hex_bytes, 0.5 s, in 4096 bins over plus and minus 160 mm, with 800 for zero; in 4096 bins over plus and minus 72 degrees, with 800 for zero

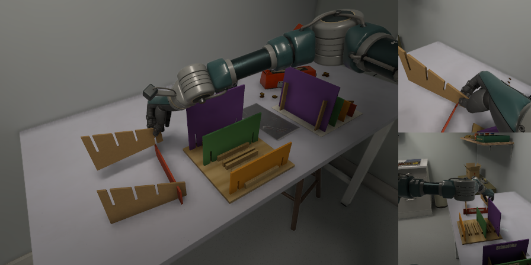R -144 428 572, -29 95 -9, -56 -10 82, 0, tips 15 39 124, 21 55 126, 4 54 125, -13 49 122, -28 50 110. Base. Camera 544, -2 61 79, 100 4 0

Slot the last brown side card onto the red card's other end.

7F37E28227E8829865FFF80C7FC80A80380C808800800800800800800800800800800800800
